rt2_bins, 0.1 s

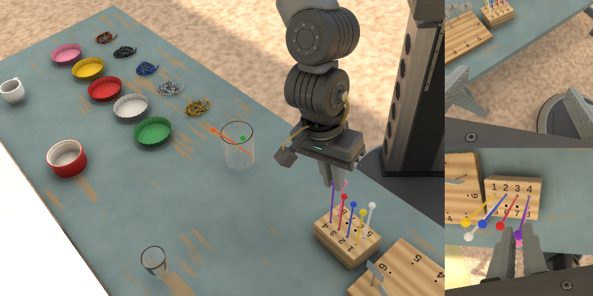R 548 -375 174, 6 17 -98, -56 -81 -18, 10. L 445 29 288, 7 -73 -68, -99 3 -14, 110. Camera 1066 -449 834, -66 -15 -73, -9 99 -12

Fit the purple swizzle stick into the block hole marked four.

0 128 128 126 128 128 128 255 128 128 128 128 128 128 0
